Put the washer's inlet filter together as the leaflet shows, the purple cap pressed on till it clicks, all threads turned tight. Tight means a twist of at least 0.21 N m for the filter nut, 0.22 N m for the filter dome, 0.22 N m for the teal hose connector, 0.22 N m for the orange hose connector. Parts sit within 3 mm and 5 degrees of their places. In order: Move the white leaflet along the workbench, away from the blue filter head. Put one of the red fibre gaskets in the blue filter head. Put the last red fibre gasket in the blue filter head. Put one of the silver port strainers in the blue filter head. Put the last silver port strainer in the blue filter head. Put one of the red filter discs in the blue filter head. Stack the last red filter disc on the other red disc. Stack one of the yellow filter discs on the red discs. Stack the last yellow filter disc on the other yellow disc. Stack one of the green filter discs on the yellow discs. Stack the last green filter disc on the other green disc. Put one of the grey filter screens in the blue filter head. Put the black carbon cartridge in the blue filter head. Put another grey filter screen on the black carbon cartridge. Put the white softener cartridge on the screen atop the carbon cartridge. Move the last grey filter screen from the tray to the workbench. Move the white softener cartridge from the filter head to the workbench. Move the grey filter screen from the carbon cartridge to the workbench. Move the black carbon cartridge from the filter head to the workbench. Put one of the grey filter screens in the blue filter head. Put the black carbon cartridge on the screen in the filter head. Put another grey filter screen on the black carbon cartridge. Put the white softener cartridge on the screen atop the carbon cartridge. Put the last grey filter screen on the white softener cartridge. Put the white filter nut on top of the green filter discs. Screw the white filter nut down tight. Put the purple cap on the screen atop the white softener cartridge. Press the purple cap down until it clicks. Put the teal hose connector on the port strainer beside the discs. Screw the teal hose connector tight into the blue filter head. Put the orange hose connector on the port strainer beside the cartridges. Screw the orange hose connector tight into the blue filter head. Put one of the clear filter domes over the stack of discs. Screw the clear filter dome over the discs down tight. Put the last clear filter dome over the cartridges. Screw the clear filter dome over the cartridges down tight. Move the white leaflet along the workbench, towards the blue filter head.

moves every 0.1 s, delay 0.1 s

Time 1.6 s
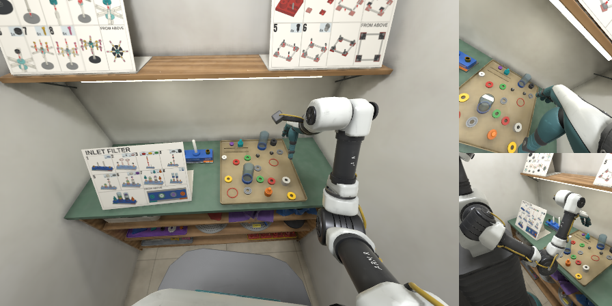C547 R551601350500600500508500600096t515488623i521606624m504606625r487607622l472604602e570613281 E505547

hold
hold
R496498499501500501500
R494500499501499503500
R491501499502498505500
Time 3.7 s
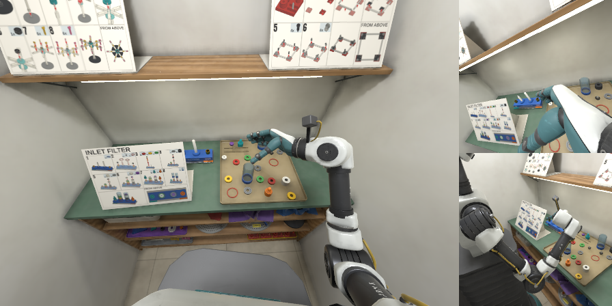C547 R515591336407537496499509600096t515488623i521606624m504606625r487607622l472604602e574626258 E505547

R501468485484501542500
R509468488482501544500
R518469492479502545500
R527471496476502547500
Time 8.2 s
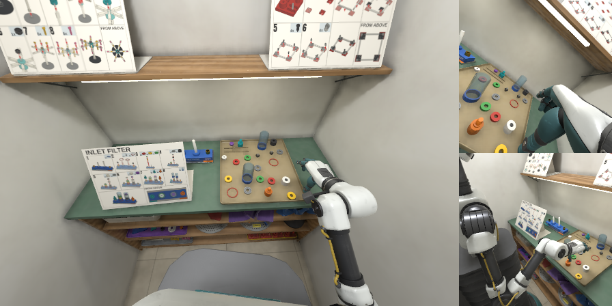C547 R569630336496591541492459591080t515488623i517606624m504560608r488561613l474576609e573632224 E505547

Rl501490465
Rm500499494l500500486
Rm500500495r500501496l500501496
Rm500500497
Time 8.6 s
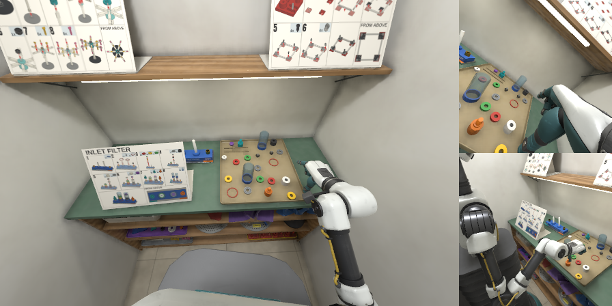C547 R569630336496591541492459591072t515488623i515605624m506543577r490539570l478538563e573632224 E505547

Ri503500500m500502512r500500498
Ri506500500m499517536r500500499l500501499
Ri507501500m499540546r500500499
Ri505501500m501552534l500500498
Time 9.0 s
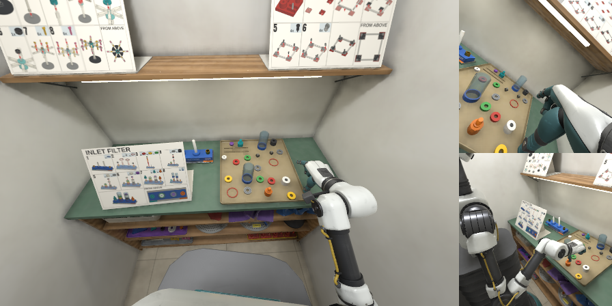C547 R569630336496591541492459591075t515488623i520605624m505551602r490540567l478539561e573632224 E505547

Rm502541513r500500499
Rm501526502
hold
Rt500501500i500498501m500501500
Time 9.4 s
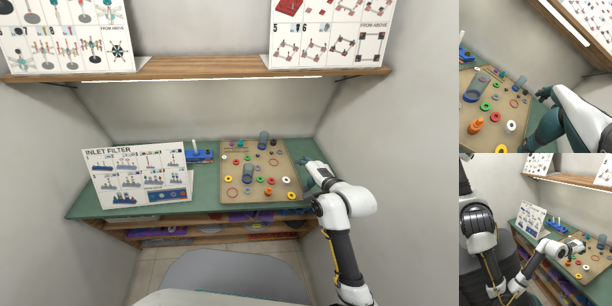C547 R569630336496591541492459591096t515488623i523606624m506603626r490540566l478539560e573632224 E505547

R501498501498505501500t500511501i500484501m500489499
R504495502496512503500t500516501m500489500
R508491504495517505500t500515501i500489500m500488500
R512487506495519506500t500513500i500489500m500488500
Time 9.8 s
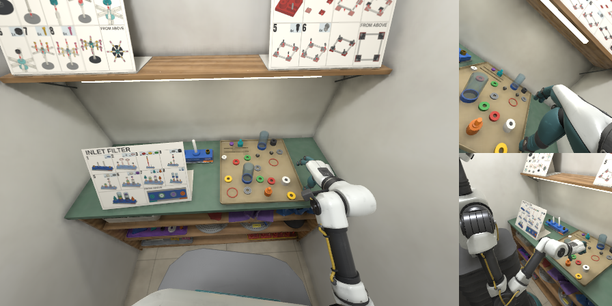C547 R570629336497592539499461592081t515498624i523592626m506595625r490540566l478539560e569634226 E505547

R517485507495520506500t500513500i500488500m500488500
R521483507495520506500t500506500i500490500m500489500
R523482507495519506500t500504500m500495500
R525480507496519506500t500503500m500496500
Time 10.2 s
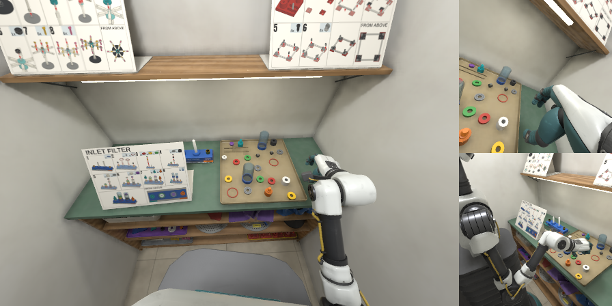C547 R578624338499595533529469591051t515513624i523579625m506580625r490540566l478539560e567634239 E505547

R525479507497520507500
R525478507497520507500t500506499i500496499m500496499r500500499
R525479507498520507500t500501500i500499500m500499500r499500500
R524479507499519507500m500501500
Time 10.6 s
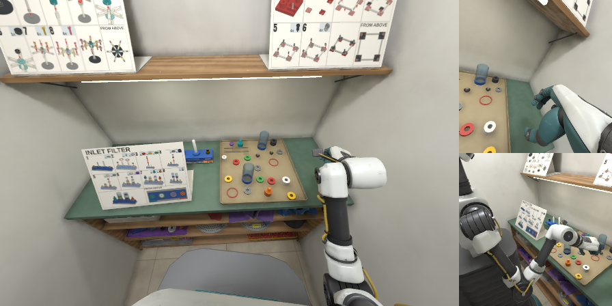C547 R588616341497596529555477581043t515518624i523576625m506576625r490540566l478539560e572630250 E505547

R524480507499519507500
R523480506499519507500
R522482506500520507500r501500500
R519483505501519507500
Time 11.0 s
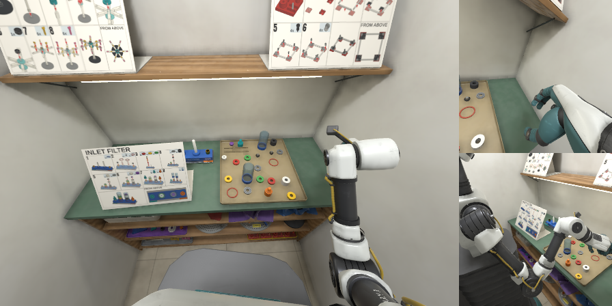C547 R597610344495596529573484566046t515516624i523577626m506577625r489540566l478539560e576625258 E505547

R515486504501519507500
R511489502502519507500
R506493501502515505500
R501496500501508502500
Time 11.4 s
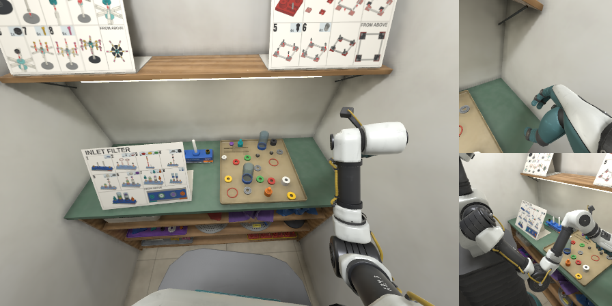C547 R604604346493594532591493541046t515516624i523577626m506578625r490540566l478539559e576621267 E505547

R499498499
hold
hold
hold
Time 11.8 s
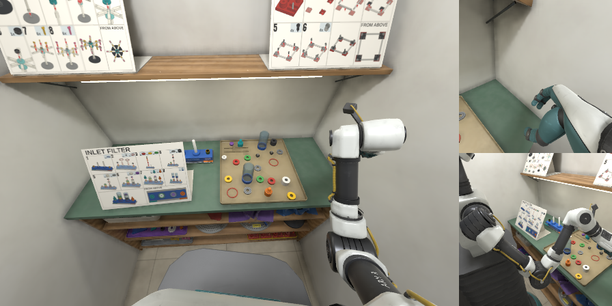C547 R604604346493594533592493538046t515516624i523577626m506578625r490540566l478539559e575620268 E505547

hold
R498497499
R497496499
hold
hold
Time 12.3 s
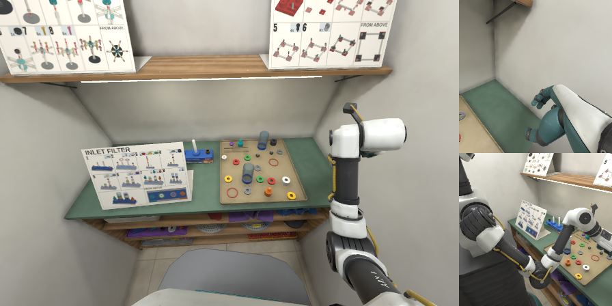C547 R604604345493594533592493538046t515516624i523577626m506578625r490540566l478539559e575620268 E505547

hold
B500500501
B500500506
B500499512
B501498519
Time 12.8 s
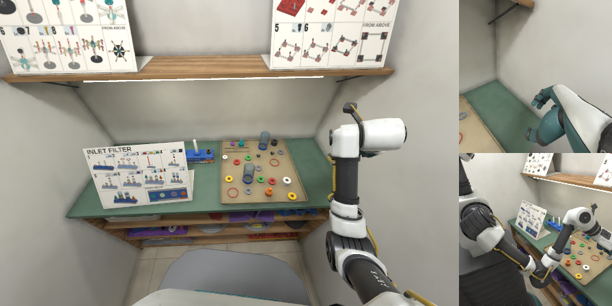C547 R604603346493594533592493538046t515516624i523577626m506578625r490540566l478539559e575620268 E505547

B501497526
B501497533
B501497539
B501496546
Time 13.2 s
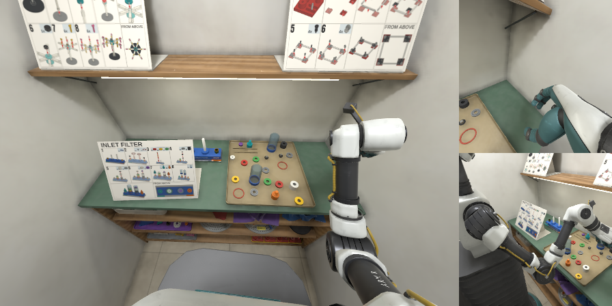C547 R604604345493594533592493538046t515516624i523577626m506578625r490540566l478539559e575620267 E505547

B501495551
B502495556
B502495562
B502494567
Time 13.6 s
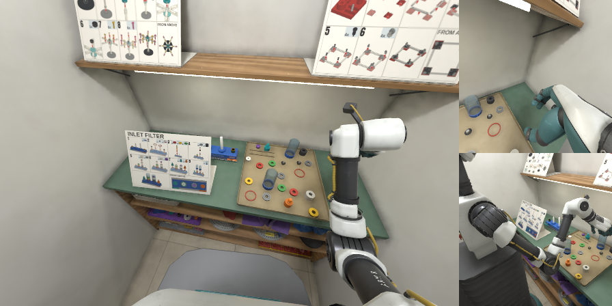C547 R604603346493594533592493538046t515516624i523577626m506578625r490540566l478539559e576620267 E505547

B502494571
B502493574
B502493576
B503493580
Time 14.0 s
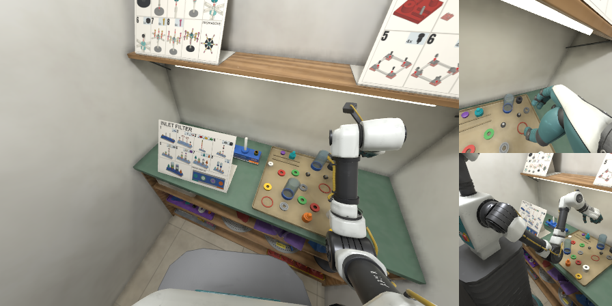C547 R604604346493594533592493538046t515516624i523577626m506578625r490540566l478539559e575620268 E505547

B503493582
B503493583
B502493585
B502492585
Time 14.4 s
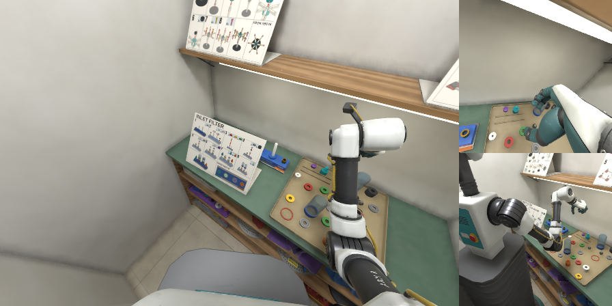C547 R604604345493594533592493538046t515516624i523577626m506578625r490540566l478539559e575620268 E505547

B503492584
B503492585
B503493584
B502493580
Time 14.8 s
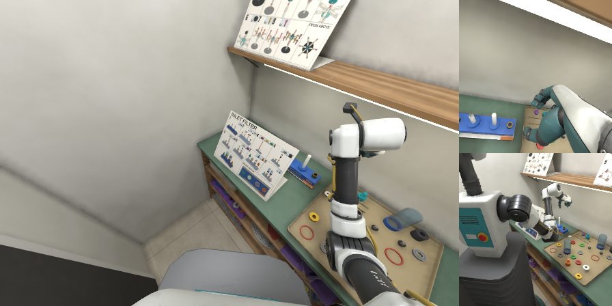C547 R604604345493594533592493538046t515516624i523577626m506578625r490540566l478539559e575620268 E505547

B502493579
B502494575
B503494571
B502494568
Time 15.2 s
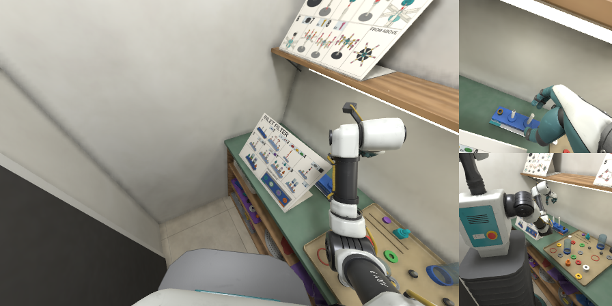C547 R604604346494594533592493538046t515516624i523577626m506578625r490540566l478539559e575620266 E505547

B502494564
B502495557
B502495553
B501496548
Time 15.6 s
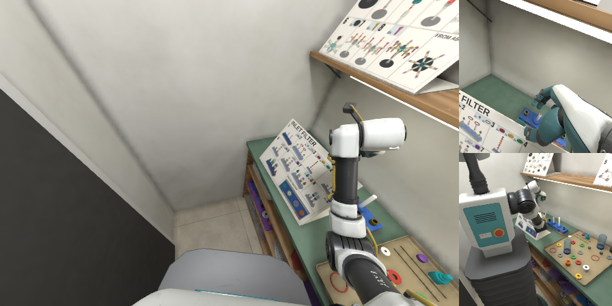C547 R604604345494594533592493538046t515516624i523577626m506578625r490540566l478539559e575620267 E505547

B501496541
B501497535
B501498528
B500498522
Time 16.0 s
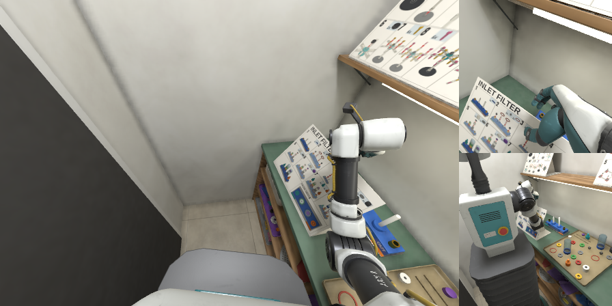C547 R604604345493594533592493538046t515516624i523577626m506578625r490540566l478539559e575620268 E505547

B500498515
B500499508
hold
hold
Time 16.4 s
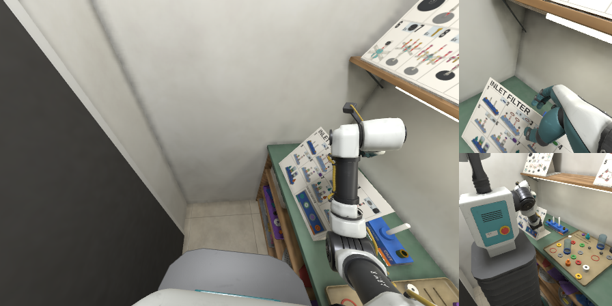C547 R604604345493594533592493538046t515516624i523577626m506578625r490540566l478539559e575620268 E505547

hold
R505502502501507502500
R512506504502514505500
R516509505503517506500
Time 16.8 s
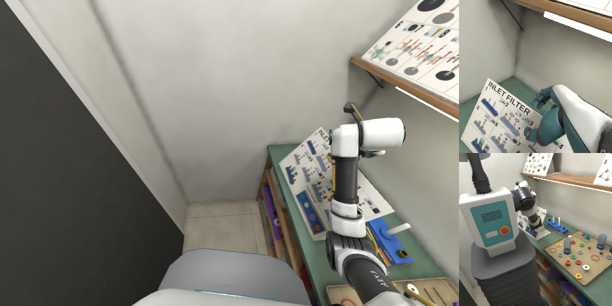C547 R606605346493594534595496530046t515516624i523577626m506578625r490540566l478539559e575620269 E505547

R515508505504517505500
R510504503503511503500
hold
R500498499
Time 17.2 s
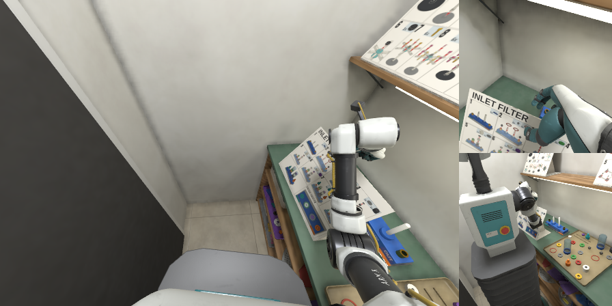C547 R611608348494592539599500514046t515516624i523577626m506578625r490540566l478539559e576619269 E505547

hold
hold
R500510499500501500500t500503500i500498500m500499500
R501520500t500510499i500495499m500496499r500501498l501501499
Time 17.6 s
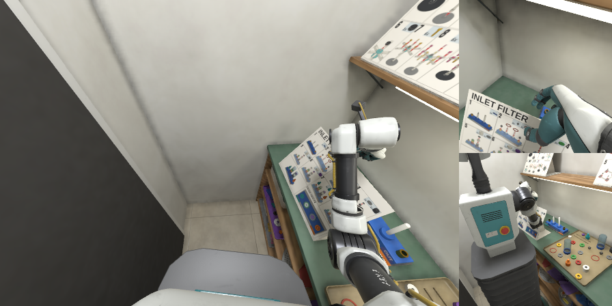C547 R611608348494592539599500514046t515516624i523577626m506578625r490540566l478539559e576619269 E505547

R502525500500501500500t500504500i500498500m500498500r499500500l501500500
R502522500t500499500i500501500r500500501
R501516499500501500500r500500501
R500512499
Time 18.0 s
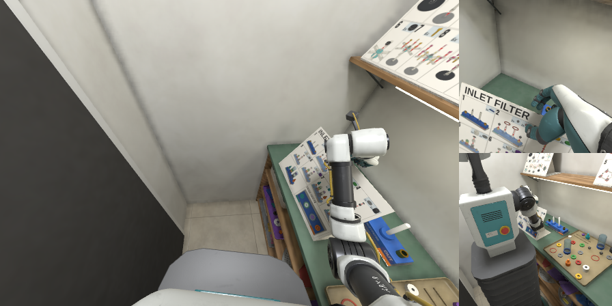C547 R612618348495592539599500513041t515520624i523575625m506575625r490540566l479539559e575623264 E505547

R499507499
hold
hold
hold
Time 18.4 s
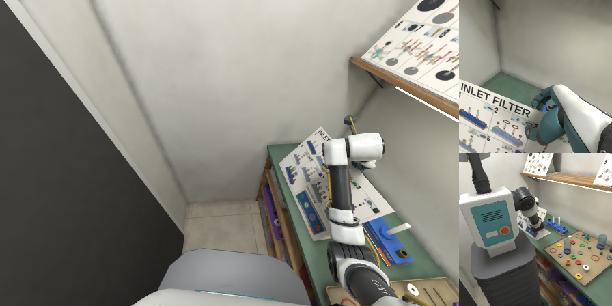C547 R612620348495592539599500512042t515519624i523576625m506575625r490540566l479539560e575623263 E505547

Rt500505500i500495500m500496500
hold
Rt500505500i500495500m500495500
Rt500504500i500495500m500496500
Rt500504500i500495500m500496500
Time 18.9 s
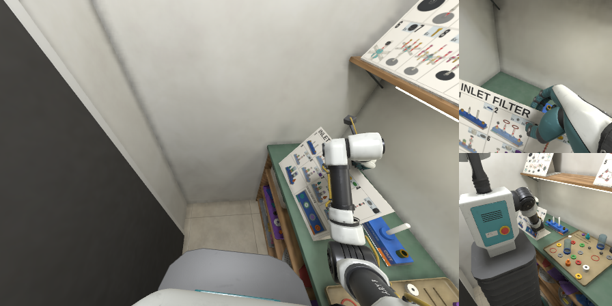C547 R612620348495592539599500512030t515524624i523569625m506570625r490540566l479539560e575623263 E505547

Ri500495500m500496500
Rt500504500i500495500m500496500
Rt500504500i500495500m500496500
Rt500504500i500495500m500496500
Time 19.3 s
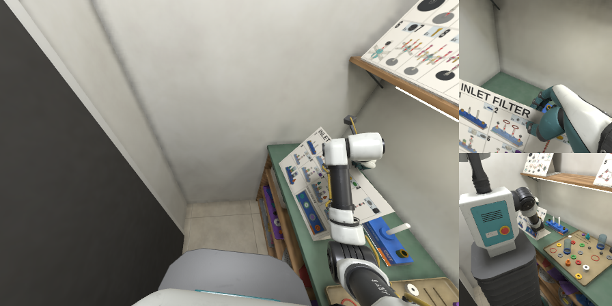C547 R613620348495592539599500512022t515528624i523564625m506566625r490540566l479539560e575623263 E505547

Rt500504500i500495500m500496500
Rt500504500i500495500m500495500
Rt500504500i500495500m500495500
Rt500504500i500495500m500495500
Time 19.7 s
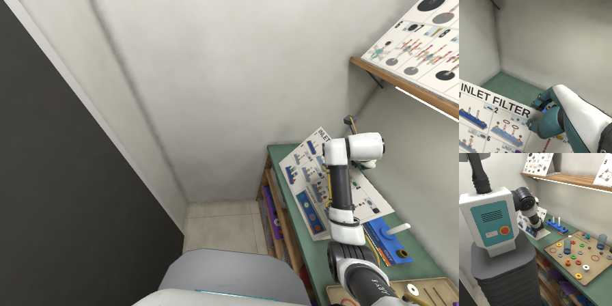C547 R613620348495592539599500512011t516533624i523557626m506560625r490540566l479539560e575623263 E505547

Rt499504500i500494500m500495500
Rt499504500i500499500m500495500
Rt499500500m500495500
Rt500503499i499495499m500499500
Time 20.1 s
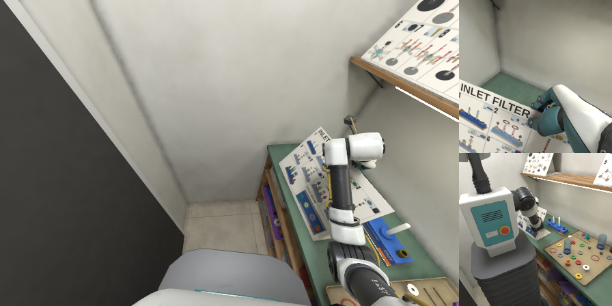C547 R613620348495592539599500512004t515536625i524555626m506554625r490540566l479539560e575623263 E505547

Rt501510497i499491498m500498498r500500498l500500499
Rt501516495i498488496m500496497r500500497l500500497
Rt502518494i497487495m500495497l501500497
R495497499t501518493r500500497
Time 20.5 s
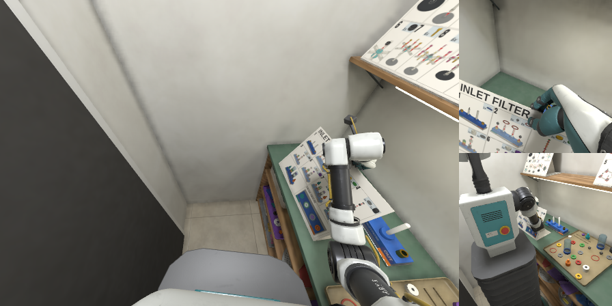C547 R612620348495592539599501512001t515537625i525554626m506551624r490540564l479539558e575623263 E505547

R488493499i497489496m499496498r500500497l501501497
R481490498
R477488497r500500497l500500498
R474487497r500500497l500500498
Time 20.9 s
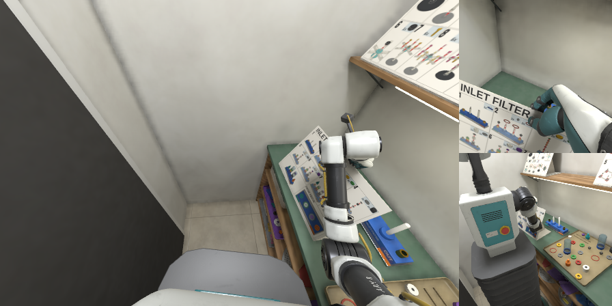C547 R607617348495592539599501512000t515538624i525553626m506551624r491540560l479540554e570624265 E505547

R472488497
R471488497
R471488496t502516494r499501498l500501499
R472486497500499499500
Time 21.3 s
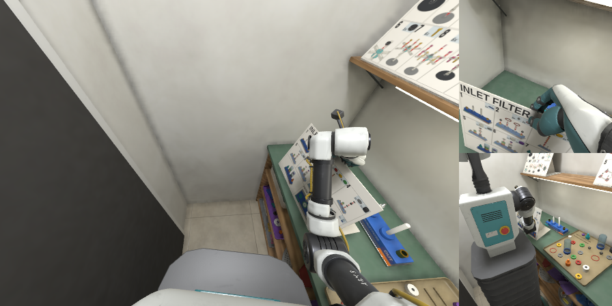C547 R596613346495592539599500512000t515538624i524552626m506551624r490540558l479540552e558625270 E505547

R475483499500497499500
R476483504501493500500i497492496m500495497r500502499l500501499
R476487509501488500500
R475493513500484500500
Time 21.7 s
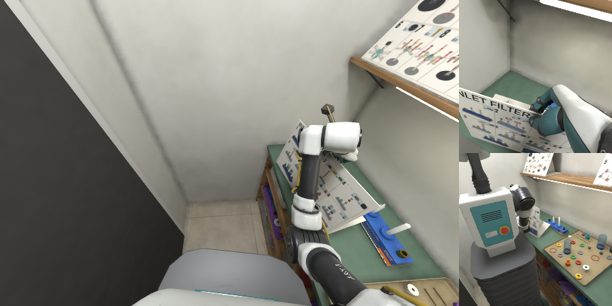C547 R587608348492592538598500521000t514538624i523551625m506552624r490542556l478541551e549624274 E505547

R476496515500481500500
R478498516500480500500
R482497517501479500500
R486497518500480500500
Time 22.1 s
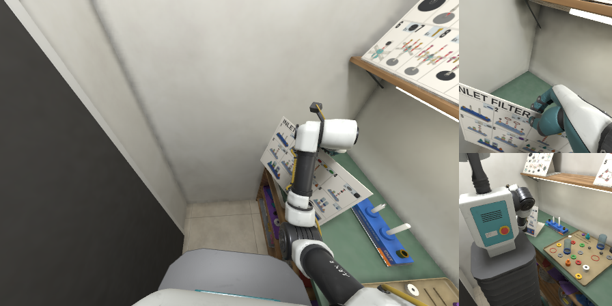C547 R578608354482592535589500546000t514538624i523552625m506552624r490542556l478542551e546623275 E505547

R490497518500480500500
R493497519500480500500
R497497520501479500500
R501497521501480501500
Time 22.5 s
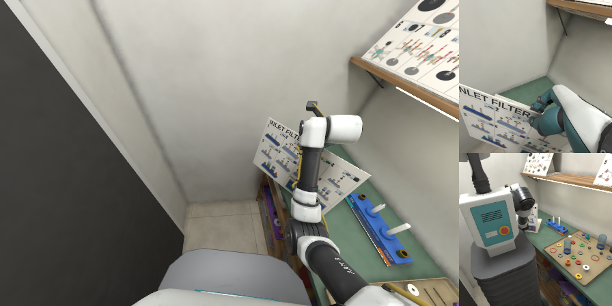C547 R575608362474592528573500569000t514539624i523552625m506552624r490542556l478542551e553621278 E505547

R505497521501480501500
R509497521500480500500
R512497522501480500500
R514497522501481500500t503515494i499493497m499493496
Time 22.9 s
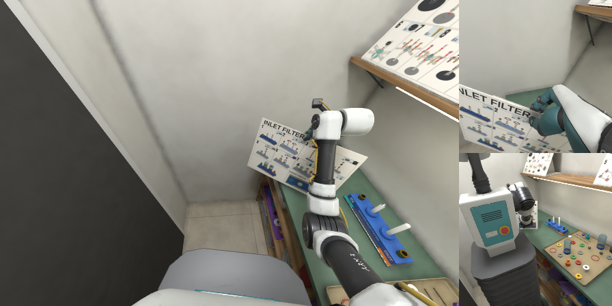C547 R578608371466592520551500586000t514539624i523552625m506552624r490542556l478542551e565615281 E505547

R516497521501483500500
R516497518501486500500
R513498513501489500500
R510499509501492500500
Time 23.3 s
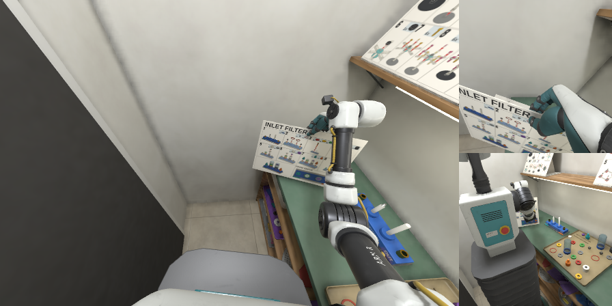C547 R584609378463592512532500595000t515539624i524552625m505552624r490542556l478542551e573608284 E505547

R508499507501493500500
R507501506500495500500
R504503505
R502505506
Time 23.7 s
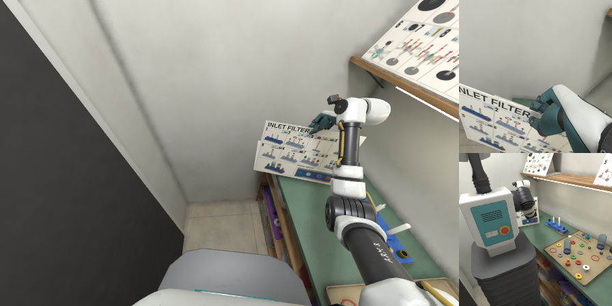C547 R587610381462592510525500597000t515539624i524552625m505552624r490542556l478542551e575604286 E505547

R501506509
R502505512
R503505515
R504505518
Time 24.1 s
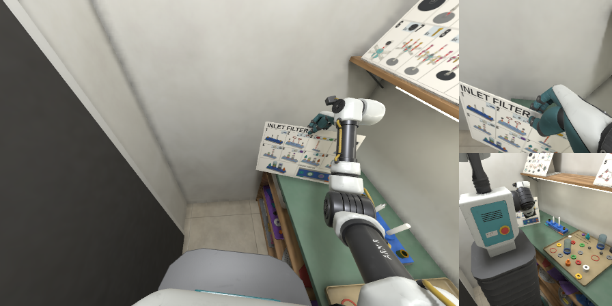C547 R588613385462592510525500597000t515539624i524552625m505552623r490542556l478542551e574603288 E505547

R504506519
R504507519
R504507518
R504508517t502514495i497490497
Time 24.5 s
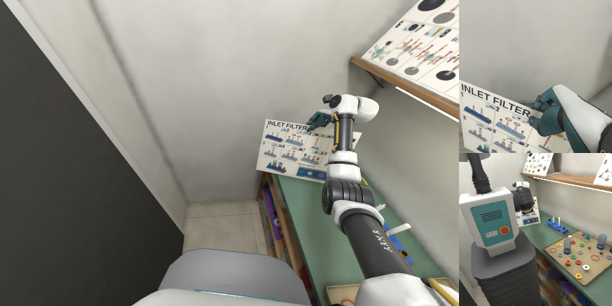C547 R590615393462592510525500597000t516539623i525553626m505552623r490542556l478542551e572596294 E505547

R504508516
R503508514
R503508513
R502507510
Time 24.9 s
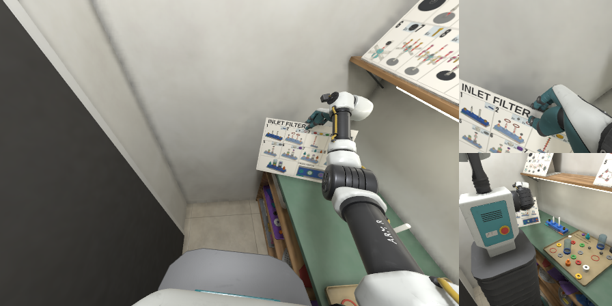C547 R592618401461592510525500597000t516539624i524554627m505552623r490542556l478542551e571585300 E505547

Ri497488495m500494497
hold
R498501497501500499500
hold
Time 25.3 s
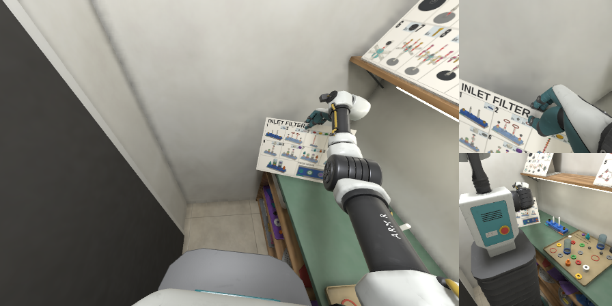C547 R592619402462592510526500597000t516539624i525554626m506552623r490542556l478542551e570582302 E505547

hold
E498500
E482501
E452503
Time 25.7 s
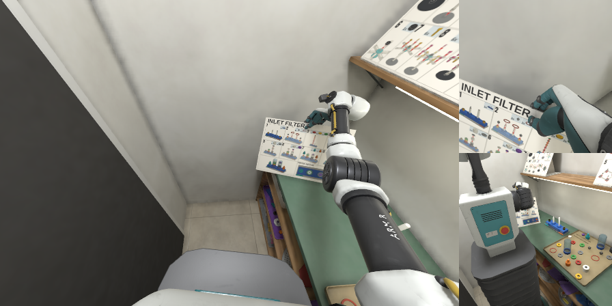C547 R589619404462592509524500597000t516539624i525554626m506552623r490542556l478542551e569582303 E504547

E418506
E390508
E378509
Rt500514495 E384508
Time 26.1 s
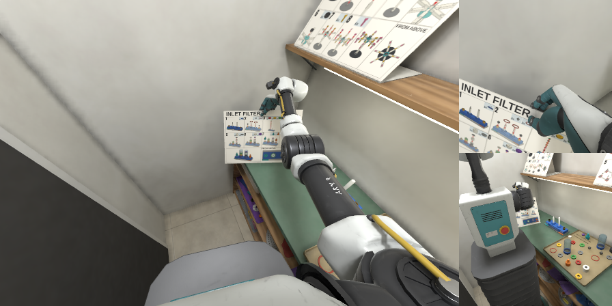C549 R512619426461592494483500599000t516539624i525554626m506552623r490542556l478542551e533581325 E481549

E407507
E442504
hold
hold
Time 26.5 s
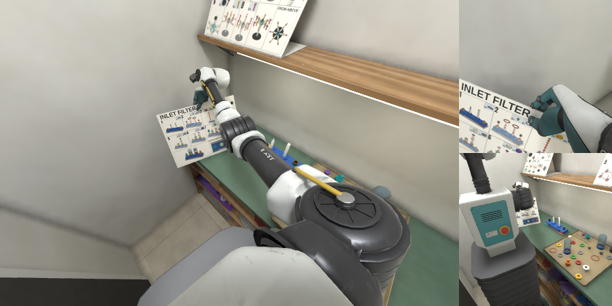C550 R449618420465592482453500588000t516539624i525554626m506552623r490542556l478542551e501581331 E463550

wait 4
Rt499510497i497490497m500496498
Rt500503499i499497499m500499499
Rt500499500i500501500m500501500
Rt500497500i500503499m500503500
Rt500495500i500504499m500505500
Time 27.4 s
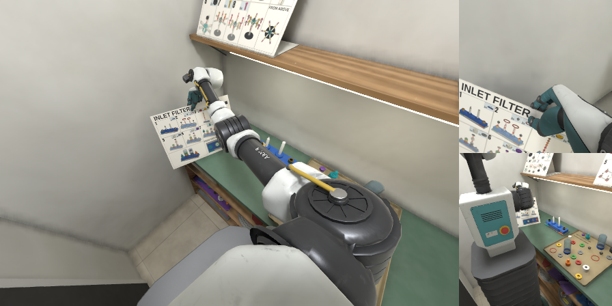C550 R447618419465592481452500588002t516538624i525557627m506553624r490542556l478542551e500581331 E462550

Rt499482500i500518499m500519501r500500503l500500503
Ri499519499m500519501r500499504l500499503
R500498498i500514499r500498507l501498506
Ri499504500l500499503
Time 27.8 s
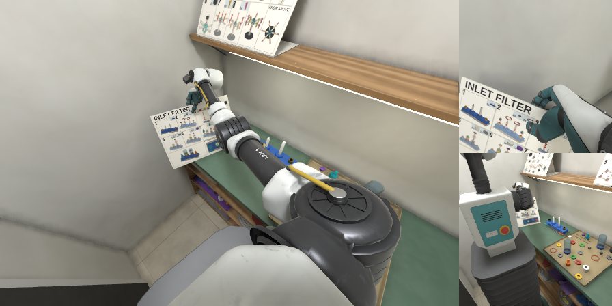C550 R447619419466592481452500588032t515523624i525571626m506569625r490542559l478541553e500582331 E462550

Ri500499500r500500504l500500503
R500495498r500500503l500500502
R500482498i500499500
R500467498
